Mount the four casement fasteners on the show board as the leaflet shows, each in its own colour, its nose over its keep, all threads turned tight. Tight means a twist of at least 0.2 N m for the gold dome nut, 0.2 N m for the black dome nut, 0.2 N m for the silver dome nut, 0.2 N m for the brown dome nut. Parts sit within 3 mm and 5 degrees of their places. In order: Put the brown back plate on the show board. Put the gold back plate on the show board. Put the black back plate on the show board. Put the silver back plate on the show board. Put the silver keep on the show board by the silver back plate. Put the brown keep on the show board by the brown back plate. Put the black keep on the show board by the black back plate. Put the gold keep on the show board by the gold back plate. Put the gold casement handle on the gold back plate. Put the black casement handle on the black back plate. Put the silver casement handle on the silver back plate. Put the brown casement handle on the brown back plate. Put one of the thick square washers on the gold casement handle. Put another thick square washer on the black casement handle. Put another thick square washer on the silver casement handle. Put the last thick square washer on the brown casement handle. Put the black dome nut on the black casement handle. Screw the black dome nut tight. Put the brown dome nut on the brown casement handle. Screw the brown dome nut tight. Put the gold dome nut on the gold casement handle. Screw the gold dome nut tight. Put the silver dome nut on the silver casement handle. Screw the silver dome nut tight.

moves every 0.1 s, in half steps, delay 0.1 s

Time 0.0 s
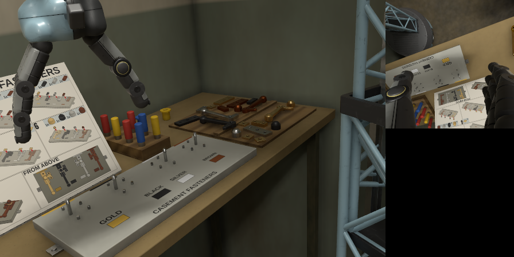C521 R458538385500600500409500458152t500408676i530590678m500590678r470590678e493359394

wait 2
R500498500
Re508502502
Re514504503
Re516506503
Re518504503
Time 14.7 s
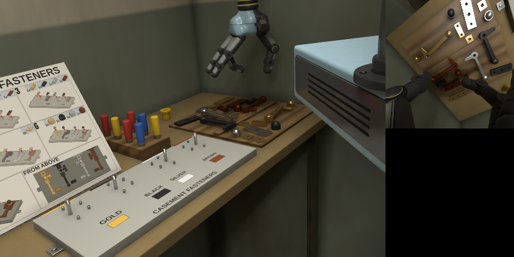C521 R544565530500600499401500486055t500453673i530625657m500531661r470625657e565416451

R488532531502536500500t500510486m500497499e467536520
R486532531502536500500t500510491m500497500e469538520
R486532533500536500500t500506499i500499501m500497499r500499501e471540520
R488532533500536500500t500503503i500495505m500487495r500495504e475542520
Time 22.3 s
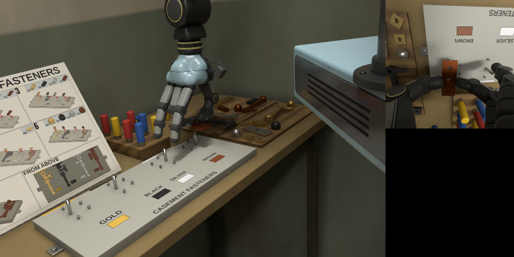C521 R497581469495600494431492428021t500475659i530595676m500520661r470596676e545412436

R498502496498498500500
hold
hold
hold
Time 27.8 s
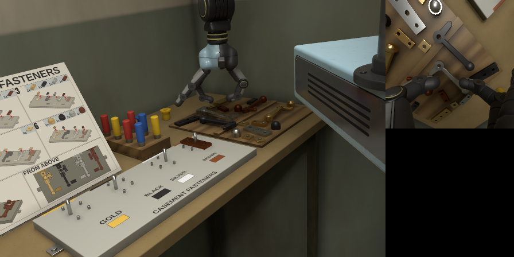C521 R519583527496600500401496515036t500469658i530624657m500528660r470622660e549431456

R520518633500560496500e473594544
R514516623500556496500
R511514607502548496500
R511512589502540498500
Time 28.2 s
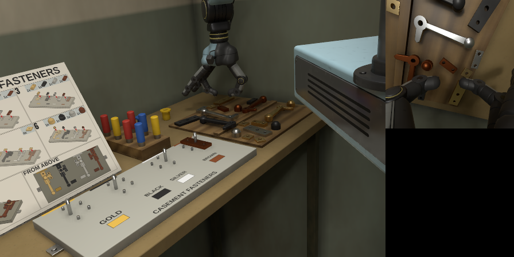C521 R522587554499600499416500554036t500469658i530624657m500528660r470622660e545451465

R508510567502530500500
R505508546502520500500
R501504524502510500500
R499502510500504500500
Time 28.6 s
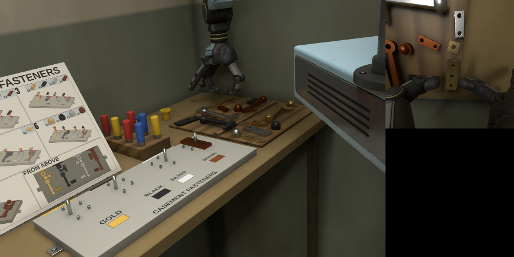C521 R524589566500600500428500569036t500469658i530624657m500528660r470622660e546461469

hold
hold
hold
hold
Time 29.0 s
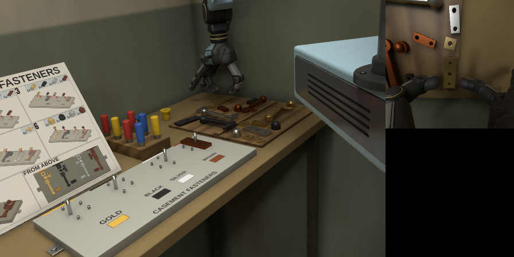C521 R524589567500600499429500570036t500469658i530624657m500528660r470622660e546462470

R500512500
R500526500502498500500
R500534500
R500532500
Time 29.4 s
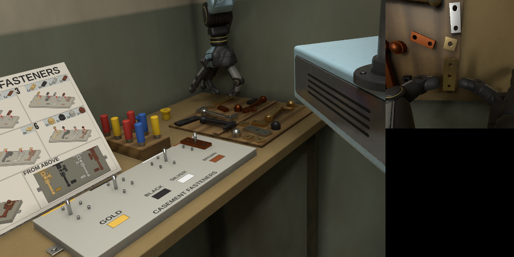C521 R524593567500600500428500569036t500469658i530624657m500528660r470622660e545464470

R500524500
R500516500
R500506500
hold
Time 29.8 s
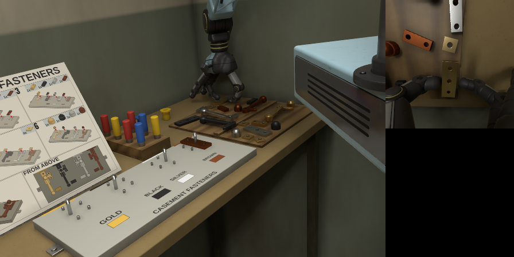C521 R523597567500600500428500569036t500469658i530624657m500528660r470622660e545466471

Rt500502500m500498500r500503497
Rt500505500m500495500
Rt500505500m500495500
Rt500504500m500495500
Rt500503500m500495500
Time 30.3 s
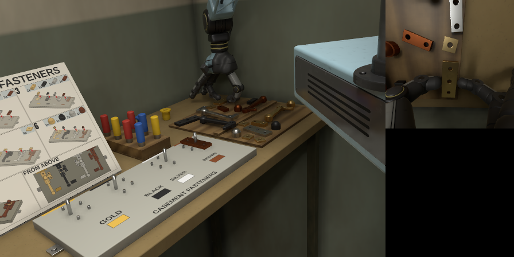C521 R523597567500600500428500569027t500473658i530624657m500524660r470621660e545466471

Rt500503500m500495500
Rt500499499i500499501m500497498r500503497
Rt500501498i500495504m500495497r500501499
Ri500493506r500499500
R500498500t500503499i500492506m500495498r500499501
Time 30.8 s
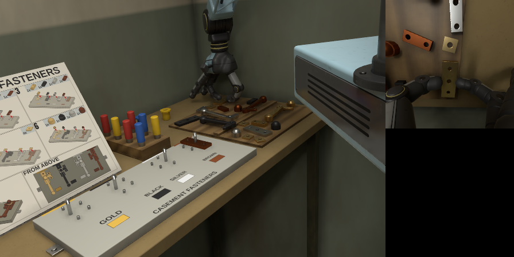C521 R523597567500600500428500569023t500474657i530622659m500521659r470619662e545466471

R500496500i500493505m500496499
R500494500i500495504r500501499
R500492500t500504499i500496503m500495499
R500486500t500505499i500495503m500494498r500498501
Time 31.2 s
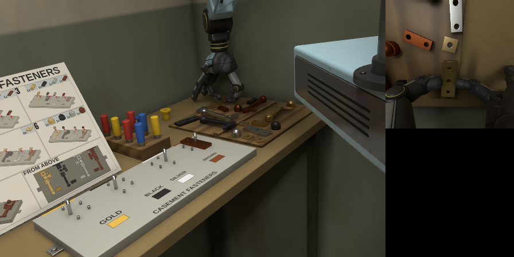C521 R523596567500600500428500569022t500474658i530614665m500520660r470617663e545466471

R500478500t500505498i500494504m500493497r500496503
R500474500t500506497i500495503m500491496r500493505
R502474500i500495503m500490496r500492505
R502480500t500507497i500494503m500489495r500494504
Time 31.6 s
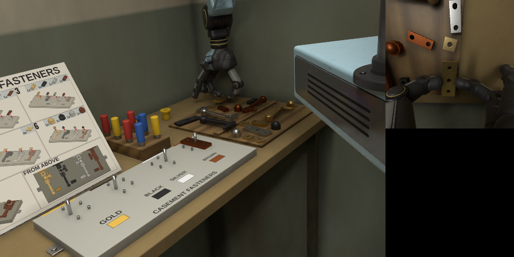C521 R523592567500600500428500569022t500475658i530607670m500520660r470612667e546463470

R500488500t500508497i500494503r500494504
R500494500t500508496i500494503m500488494r500493504
Rt500509496i500494503m500487494
Ri500495503r500495503
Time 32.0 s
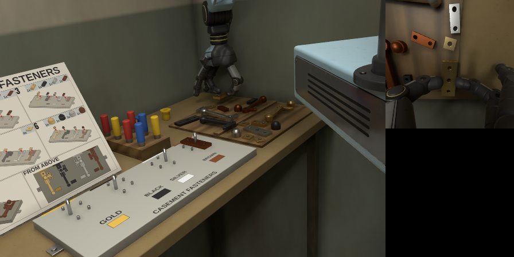C521 R523590567500600500428500569021t500475658i530600673m500520661r470604672e546462470

Ri500496502r500495503
R500494498
R500474498500494500500
R498448494500488500500
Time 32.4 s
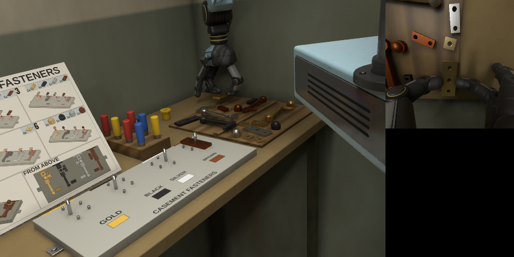C521 R524590567500600500428500569021t500475658i530596675m500520661r470598675e546461469

R495420484500484500500e497440476
R488408465500480500500
R474408436500474500500
R464420406498472500500
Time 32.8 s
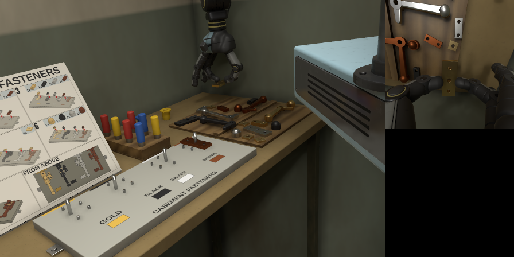C521 R522574562500600501419499559021t500476658i530596676m500520661r470598675e546445462

R457448383498470498500
R454474373498470498500
R452494367498470498500e476426428
R452496367498470500500e478434431
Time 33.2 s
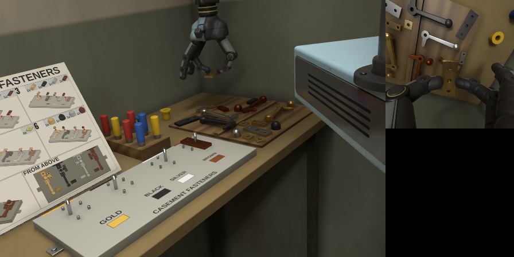C521 R513565539500600501409500541021t500476658i530596676m500520661r470598675e542426448

R448498365498470500500
R450498367498470500500
R450500369500470500500
R446498370500470500500
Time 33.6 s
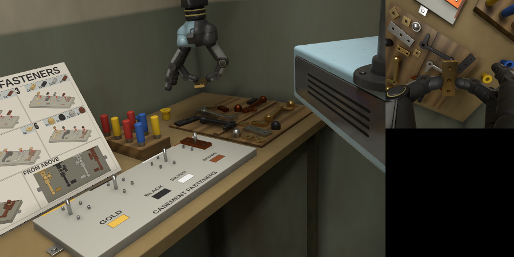C521 R503565512500600501402500521021t500476658i530596676m500520661r470598675e539414434

R444498370498470498500
R440498372498472498500e476470438
R438500374498470500500e474474438
R436498374498470500500
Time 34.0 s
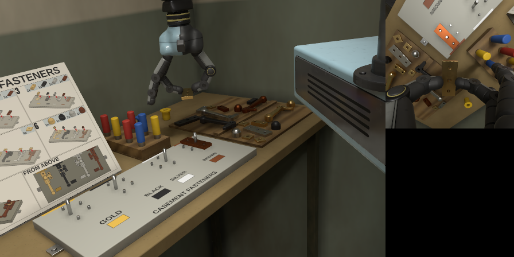C521 R492565485500600501400500500021t500476658i530596676m500520661r470598675e535407421

R433498378500470500500
R431498378500470500500
R427498379498470500500
R423498381498470500500
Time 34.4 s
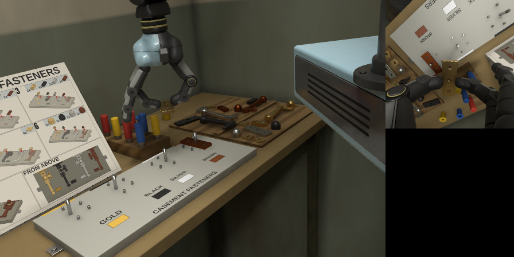C521 R478565460500600501402500478021t500476658i530596676m500520661r470598675e530404410

R421500383498472500500
R419500385500470500500e463504444
R417498387500470502500e463506444
R417500387500470502500
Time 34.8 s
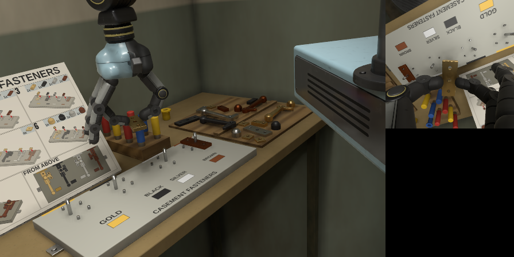C521 R462565436500600501409500458021t500476658i530596676m500520661r470598675e523405398

R417502389498470502500
R417508391498470500500
R422522399500472500500
R433542410500474500500
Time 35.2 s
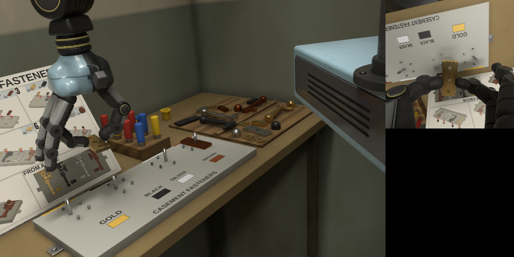C521 R445566414500600500420500440021t500476658i530596676m500520661r470598675e514409390

R452556435500478502500
R470562460500482502500
R487556481500488502500
R495542492500490502500
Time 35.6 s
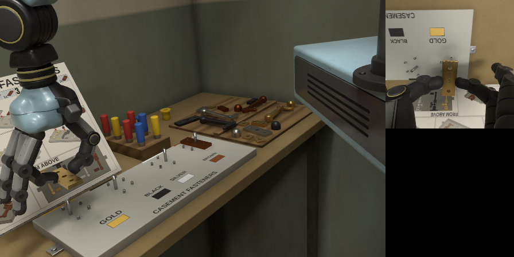C521 R435578402500600501430500429021t500476658i530596676m500520661r470598675e505418387

R500522500
R502508502
hold
hold
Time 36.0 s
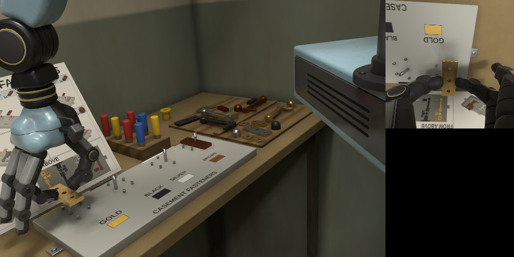C521 R435582401499600501432500426021t500476658i530596676m500520661r470598675e503420388

R500498500
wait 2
R502502502
R502506504
R502510504
R500510502
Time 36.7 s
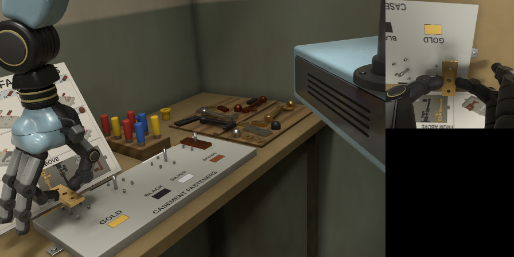C521 R435583402499600501432500426021t500476658i530596676m500520661r470598675e503421389

R500512500
R502512500
R502512500
R502510500
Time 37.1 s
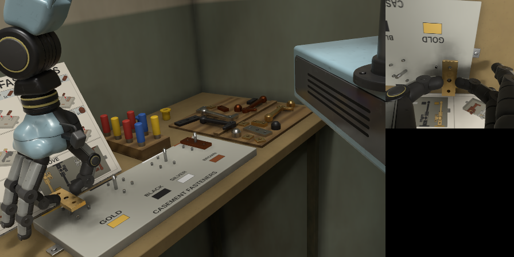C521 R435586402499600501432500426021t500476658i530596676m500520661r470598675e502423389

R500510500
R500510500
R500510500e493506492
R502510498e493506492
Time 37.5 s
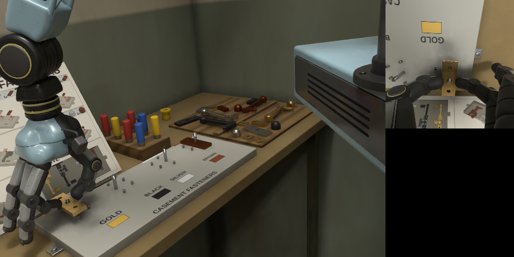C521 R435589402499600501432500427021t500476658i530596676m500520661r470598675e500424389

R502510498
R502510498
R502512500
R500510500
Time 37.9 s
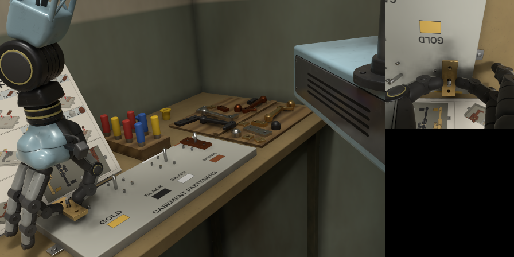C521 R435591402499600501432500427021t500476658i530596676m500520661r470598675e499426388

R500510500
R500506500500498502500
hold
hold
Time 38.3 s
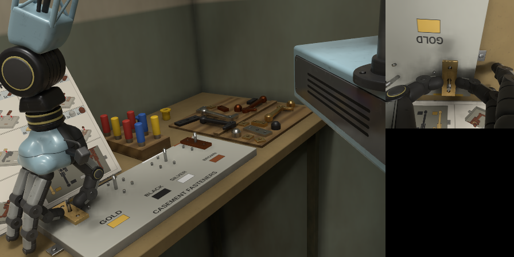C521 R435593402498600501433499426021t500475659i530596676m500520661r470598675e499427389

Rt500507497i500499501m500488494
R502500498t500503499m500495498
Rt500500499i500500499m500501500
Rt500499500i500500499
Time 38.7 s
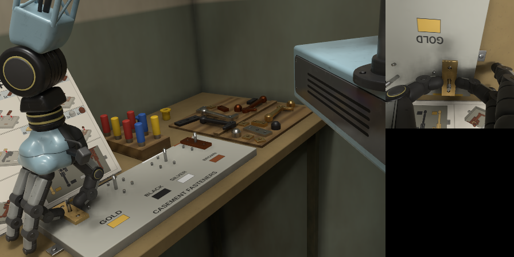C521 R435593402498600501433499426021t500475659i530595676m500520661r470598675e499427389

hold
R500500500t500498500i500501500m500502500
Rt500497500m500503500
Rt500499500i500509496m500503500r500508496
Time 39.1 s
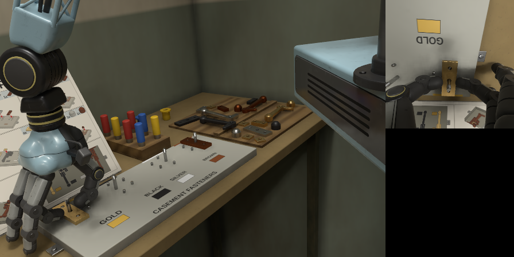C521 R435593402498600501433499426025t500474659i530596675m500522661r470598675e499427389

R500498500t500501500i500515492m500501500r500515491
R502480502500496500500t500498499i500517490m500503499r500514491
R504454504500492500500t500496499i500515490m500505499r500511492
R513428517500484500500i500512491r500512491
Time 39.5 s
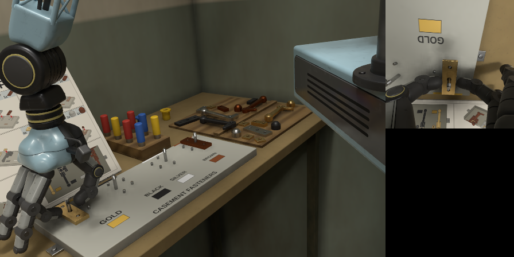C521 R435589402498600501435499424030t500472658i530614665m500526660r470613666e501424389

R524414532498478500500t500497500i500510493r500511491
R546420561498472500500i500507495
R567436588498468500500i500504497
R580462603498466500500r500504496
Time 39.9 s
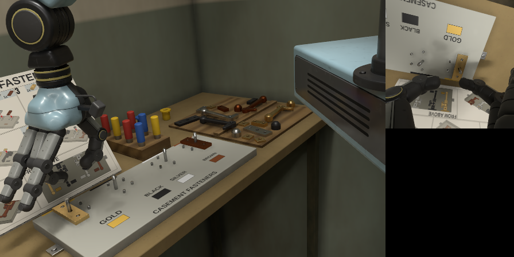C521 R444574413498600500450499413036t500469658i530624657m500529660r470621660e514412399

R583482609496466500500e569478584
R581496611496466500500
R579500613496466500500
R575500615498466500500
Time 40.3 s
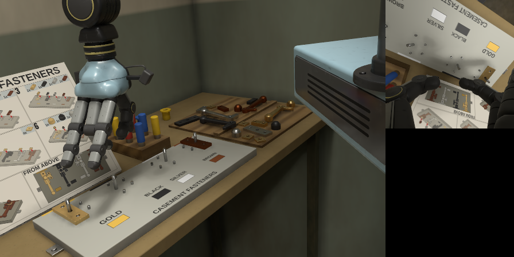C521 R460571435498600497473496404036t500469658i530625657m500529660r470621660e528410416

R573500621498466500500
R566500626498466500500
R560500630498466498500e557522580
R554500632498466498500e554528573
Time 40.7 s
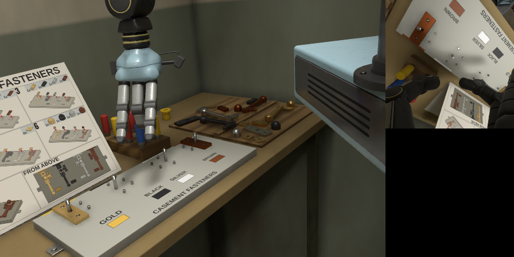C521 R474571460499600494498494400036t500469658i530625657m500529660r470621660e541413434

R548500633498466500500e552536573
R544500637498466500500
R538500639498466500500
R534504636498466498500
